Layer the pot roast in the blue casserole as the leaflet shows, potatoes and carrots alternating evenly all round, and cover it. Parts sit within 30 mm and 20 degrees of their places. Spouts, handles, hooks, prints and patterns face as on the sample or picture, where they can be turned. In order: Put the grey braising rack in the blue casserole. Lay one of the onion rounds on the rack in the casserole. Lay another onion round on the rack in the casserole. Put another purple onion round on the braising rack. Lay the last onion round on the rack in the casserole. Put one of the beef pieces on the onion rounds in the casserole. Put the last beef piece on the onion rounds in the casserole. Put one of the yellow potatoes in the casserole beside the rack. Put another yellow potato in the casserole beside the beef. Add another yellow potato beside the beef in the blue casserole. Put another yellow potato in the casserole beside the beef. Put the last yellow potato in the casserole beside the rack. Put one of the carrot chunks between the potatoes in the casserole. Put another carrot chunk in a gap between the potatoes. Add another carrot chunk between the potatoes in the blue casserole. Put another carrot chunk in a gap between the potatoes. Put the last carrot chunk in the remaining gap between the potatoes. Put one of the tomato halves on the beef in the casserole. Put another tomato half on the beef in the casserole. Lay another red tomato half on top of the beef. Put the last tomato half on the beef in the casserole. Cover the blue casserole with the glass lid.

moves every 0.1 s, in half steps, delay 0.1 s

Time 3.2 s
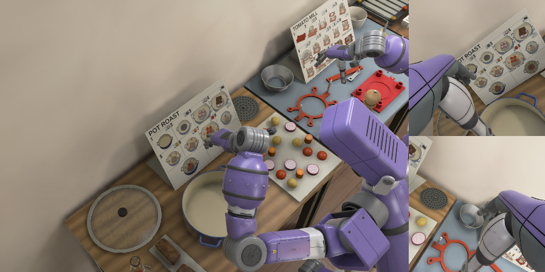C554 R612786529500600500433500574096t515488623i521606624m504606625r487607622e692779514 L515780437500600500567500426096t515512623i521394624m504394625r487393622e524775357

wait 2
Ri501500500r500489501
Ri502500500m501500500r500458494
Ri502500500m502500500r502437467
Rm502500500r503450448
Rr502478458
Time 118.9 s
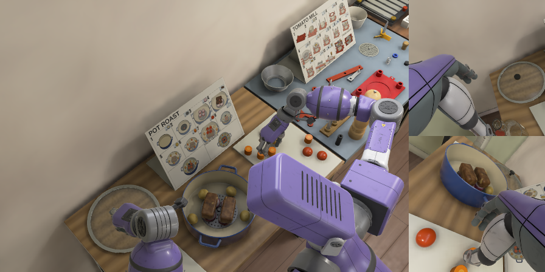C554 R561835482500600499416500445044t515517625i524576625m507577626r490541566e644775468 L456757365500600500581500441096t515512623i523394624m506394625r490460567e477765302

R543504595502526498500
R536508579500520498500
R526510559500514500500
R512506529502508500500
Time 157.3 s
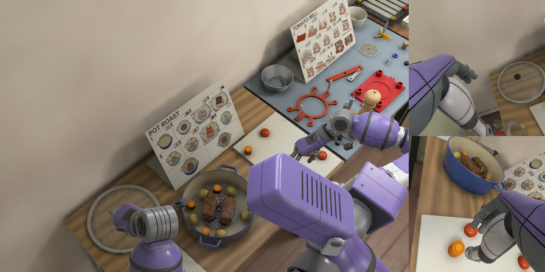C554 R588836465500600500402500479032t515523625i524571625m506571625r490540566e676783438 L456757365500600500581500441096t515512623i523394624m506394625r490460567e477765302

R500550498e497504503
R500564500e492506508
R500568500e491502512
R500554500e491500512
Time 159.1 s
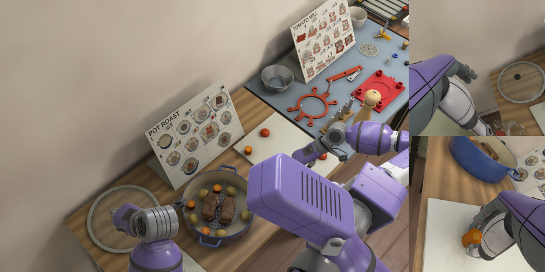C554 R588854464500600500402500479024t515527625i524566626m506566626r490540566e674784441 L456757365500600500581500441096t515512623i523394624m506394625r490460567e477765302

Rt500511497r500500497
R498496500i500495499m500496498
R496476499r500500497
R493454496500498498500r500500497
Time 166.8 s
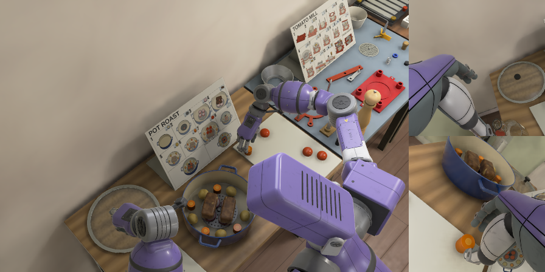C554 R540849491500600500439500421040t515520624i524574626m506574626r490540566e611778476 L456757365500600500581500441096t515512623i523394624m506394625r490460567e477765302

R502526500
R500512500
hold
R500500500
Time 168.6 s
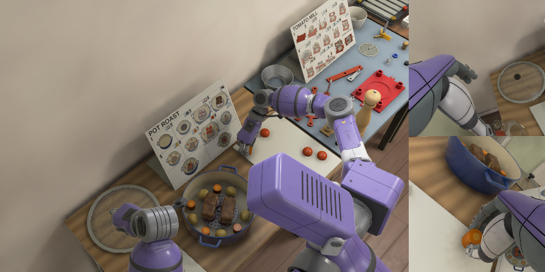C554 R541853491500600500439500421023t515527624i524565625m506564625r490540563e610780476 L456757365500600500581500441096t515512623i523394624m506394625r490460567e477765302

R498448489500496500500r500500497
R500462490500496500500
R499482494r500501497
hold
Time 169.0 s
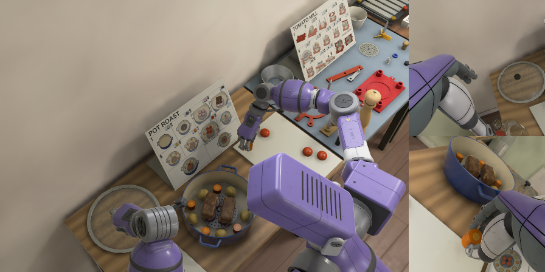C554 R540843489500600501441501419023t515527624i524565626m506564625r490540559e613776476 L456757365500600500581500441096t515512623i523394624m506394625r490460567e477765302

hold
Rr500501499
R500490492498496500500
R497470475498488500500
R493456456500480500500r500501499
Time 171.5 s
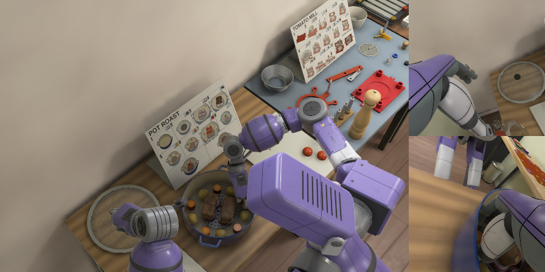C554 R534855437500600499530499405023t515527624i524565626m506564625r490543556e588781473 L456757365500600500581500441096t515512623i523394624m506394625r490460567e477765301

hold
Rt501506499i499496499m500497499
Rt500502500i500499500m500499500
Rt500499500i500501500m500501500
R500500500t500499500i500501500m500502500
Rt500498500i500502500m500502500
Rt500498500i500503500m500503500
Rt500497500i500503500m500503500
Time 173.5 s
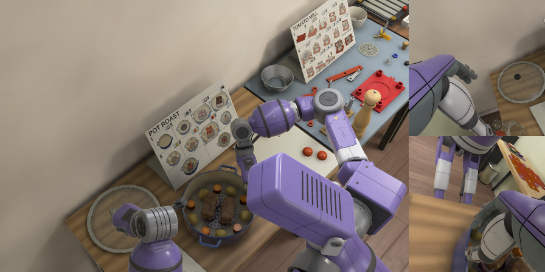C554 R541836443500600500526500404033t515523624i524570626m506571625r490541566e598771476 L456757365500600500581500441096t515512623i523394624m506394625r490460567e477765301

R584498563498518500500
R586504564500518498500
R583508563500518498500e591504487
R581512563500518498500e583500483
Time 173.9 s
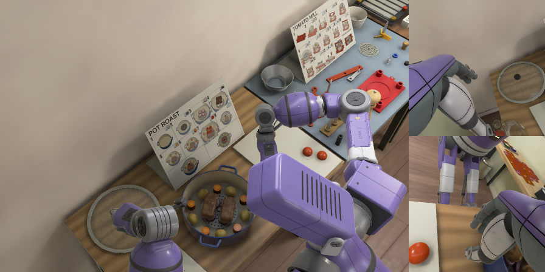C554 R558835456500600500513500401033t515523624i524570626m506571625r490541566e620772476 L456757365500600500581500441096t515512623i523394624m506394625r490460567e477765302

R563522549500514498500
R542526532500508498500
R519518514
R505506505
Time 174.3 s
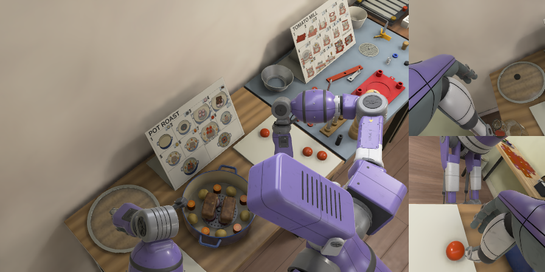C554 R571840465500600499504499400033t515523624i524570626m506571625r490541566e633773473 L456757365500600500581500441096t515512623i523394624m506394625r490460567e477765302

hold
hold
R498524500t500497500i500503500m500502500
R498550500502500502500t500493500i500507500m500507500
R498566500t500493500
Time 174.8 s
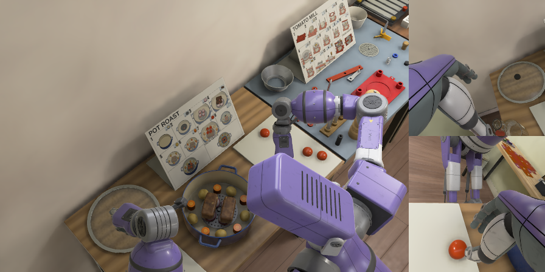C554 R571842465500600500505500400034t515523624i524571626m506571625r490541566e633774473 L456757365500600500581500441096t515512623i523394624m506394625r490460567e477765302

R500568500
R500556500
R500538500
R500516500
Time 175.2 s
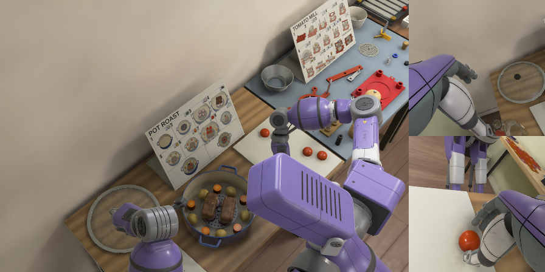C554 R570855465500600500504500400046t515516624i524577626m506578625r490541566e629778473 L456757365500600500581500441096t515512623i523394624m506394625r490460567e477765302

hold
R500502500
Ri499501500
Rt500504500i500497500m500497500
Rt500506500i500494500m500495500
Rm500495500
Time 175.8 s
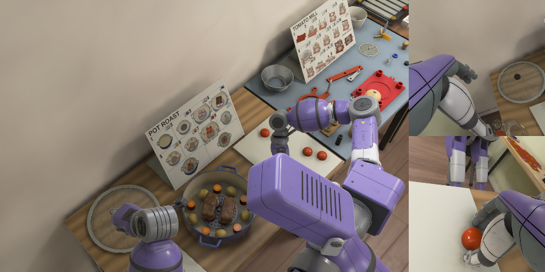C554 R570857465499600500505500400047t515516624i524577626m506578625r490541566e629778474 L456757365500600500581500441096t515512623i523394624m506394625r490460567e477765302

R500502500t500504500i500494500m500495500
Rt500504500i500494500m500495500
Rt500499500i500493500m500495500
Rt500501500i499497500m500499500
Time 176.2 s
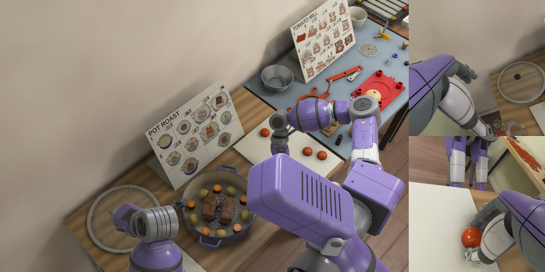C554 R570857465499600500504500400035t515521625i524572626m506571626r490541566e629778474 L456757365500600500581500441096t515512623i523394624m506394625r490460567e477765302

Rt500506499i499497499m500498499r500500499
R500500502t501510499i499497499r500500497
R498478500m500497499
R495456497500502498500i500495499m500496499r500500497
R491446494r500500497
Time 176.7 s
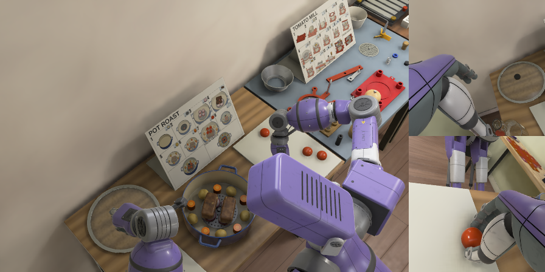C554 R570855465500600500504500400033t515522625i524571626m506571625r490541563e629778473 L456757365500600500581500441096t515512623i523394624m506394625r490460567e477765302

R490454492e502482500
R491472494t500508498r500500497
hold
R500500500
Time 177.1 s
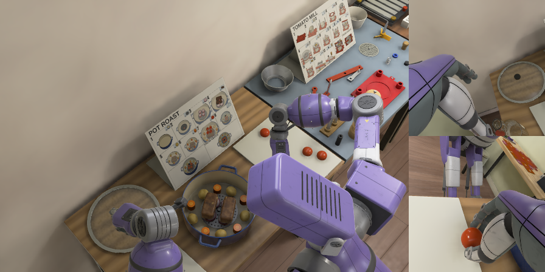C554 R568846464500600500504500400032t515522625i524570626m506570625r490541560e630775473 L456757365500600500581500441096t515512623i523394624m506394625r490460567e477765302

Ri499496499r500501499
R498496500
R486476491500502500500
R469456481500504502500
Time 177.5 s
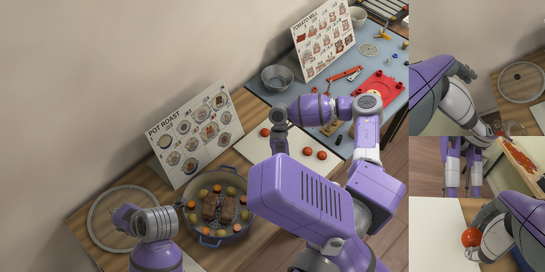C554 R568846464500600500504500400032t515522624i524570625m506570625r490541558e630775473 L456757365500600500581500441096t515512623i523394624m506394625r490460567e477765302

R446450464500508502500
R429456452500510500500
R416468443500514500500
R411482440498516500500e432486510
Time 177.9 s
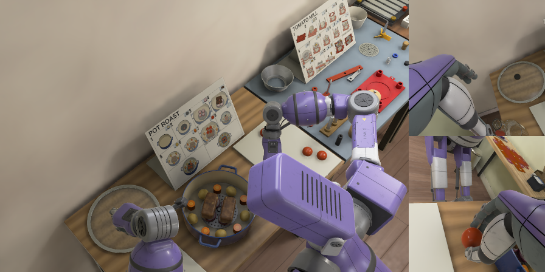C554 R557836456500600500498500400032t515522624i524570625m506570625r490542558e624773475 L456757365500600500581500441096t515512623i523394624m506394625r490460567e477765302

R407494437498516500500e421488507
R408502441500516500500e418492503
R411510440500514502500t501507499r500501499e416502498
R411518440500514502500e415508494
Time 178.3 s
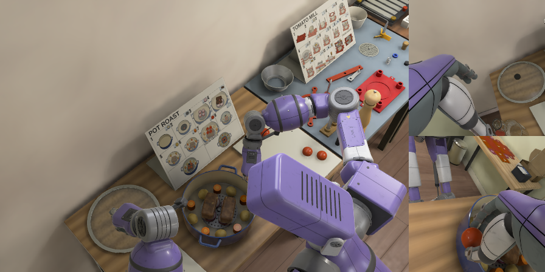C554 R538834444501600500487500401032t515522624i524570625m506570625r490542558e608770476 L456757365500600500581500441096t515512623i523394624m506394625r490460567e477765302

R425532451500512502500e426512490
R441540461500508502500e439514489
R464542476
R484536490500502502500
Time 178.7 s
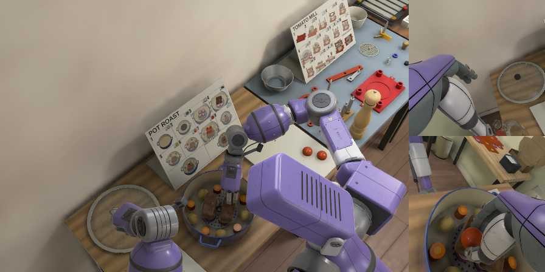C554 R522840432501600500479500402032t515522624i524570625m506570625r490543557e591772474 L456757365500600500581500441096t515512623i523394624m506394625r490460567e477765302

R496516499
R500506500
hold
hold
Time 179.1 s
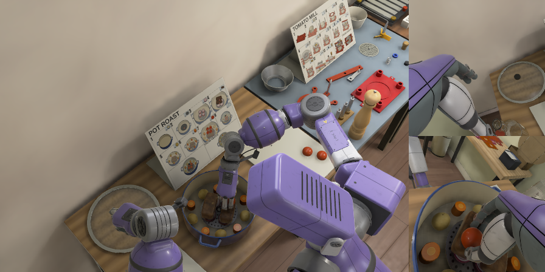C554 R520845431500600500478500402032t515522624i524570625m506570625r490543557e589775474 L456757365500600500581500441096t515512623i523394624m506394625r490460567e477765302

R500498502t501506499i500497500m500497499
R500496502t500502500i500499500m500499500
R500496500t500499500i500501500m500501500
R502494500t500499500i500501500m500502500
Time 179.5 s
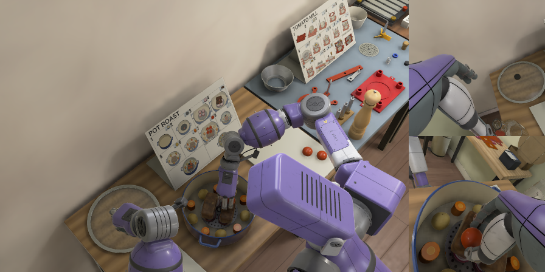C554 R520844431500600500478500402034t515521625i524570626m506570625r490543557e589775474 L456757365500600500581500441096t515512623i523394624m506394625r490460567e477765302

R503482505500502500500t500498500i500502500m500502500
R507470516500504500500t500498500i500503500m500503500
R518464539500510500500t500495500i500506500m500506500r500499503
R530464562500516500500r500499505e553482510
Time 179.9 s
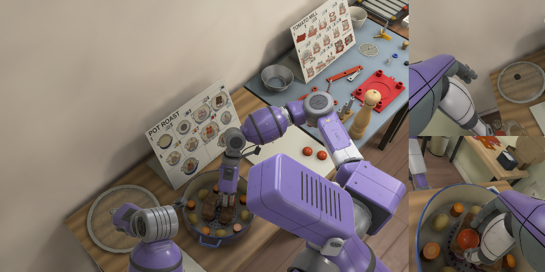C554 R521840434500600500476500403039t515519625i524573626m506573626r490543557e591773474 L456757365500600500581500441096t515512623i523394624m506394625r490460567e477765302

R538472578500520500500m500504500r500498506e568486509
R542484587500524498500r500499505e568494507
R543492593500528498500r500499504e569496503
R545496596500530500500
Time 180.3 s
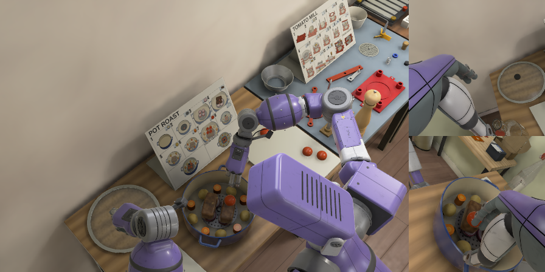C554 R529835451500600500460500408047t515516625i524577626m506578626r490540564e605771476 L456757365500600500581500441096t515512623i523394624m506394625r490460567e477765302

R543498593500530500500
R546504592500530498500
R543502593500532500500
R545502594500532500500e544500493
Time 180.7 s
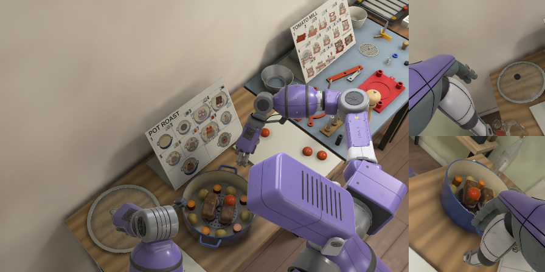C554 R538834469500600500443500418047t515516625i524577626m506578626r490540566e618772476 L456757365500600500581500441096t515512623i523394624m506394625r490460567e477765301

R545502594500532500500e532498495
R543502595502532498500
R543504593502530498500
R544506591500528500500
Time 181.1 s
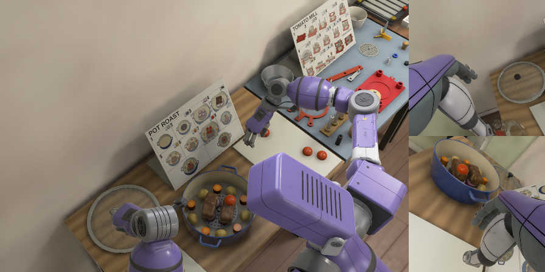C554 R548835491500600500423500436047t515515625i524577626m506578626r490540566e626772474 L456757365500600500581500441096t515512623i523394624m506394625r490460567e477765302

R546510592500526500500
R541514587502524500500
R531518566502516498500
R521520545502510498500e482504506
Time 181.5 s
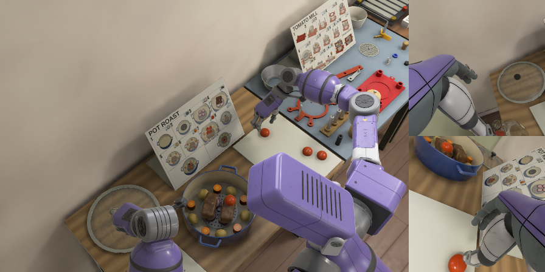C554 R557837510499600500413499452047t515515625i524577626m506578626r490540566e627774474 L456757365500600500581500441096t515512623i523394624m506394625r490460567e477765302

R509514523e487498505
R503506507500502500500
hold
R500500500
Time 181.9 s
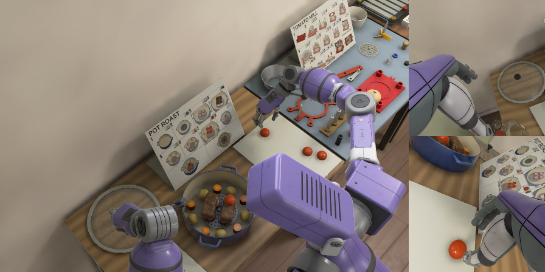C554 R559840514500600500411500454047t515515625i524577626m506578626r490540566e625775475 L456757365500600500581500441096t515512623i523394624m506394625r490460567e477765302

R500504500
R498524500
R496546499502500500500
R498564500
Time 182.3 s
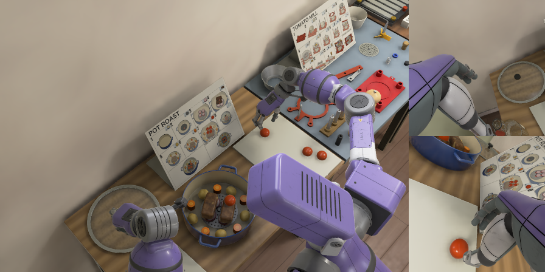C554 R559843514500600500411500454047t515515625i524577626m506578626r490540566e624775475 L456757365500600500581500441096t515512623i523394624m506394625r490460567e477765302

R500568500
R500558500
R498536500
R500518500
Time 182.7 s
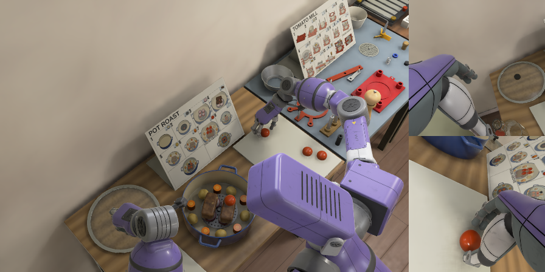C554 R559856514500600500411500454047t515515625i524577626m506578626r490540566e621781475 L456757365500600500581500441096t515512623i523394624m506394625r490460567e477765302

hold
hold
Rt500505500i500494500m500495500
hold
Rt500505500i499494500m500495500
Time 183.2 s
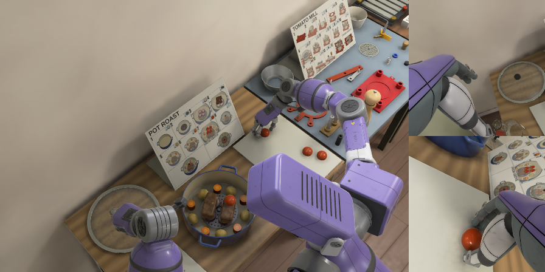C554 R559857514500600500411500454046t515516625i524577626m506577626r490540566e620782475 L456757365500600500581500441096t515512623i523394624m506394625r490460567e477765302

Rt500505500i499493500m500495500
Ri500494500m500495500
Rt500500499i500498500m500494500
Rt500504499i500497499m500499499
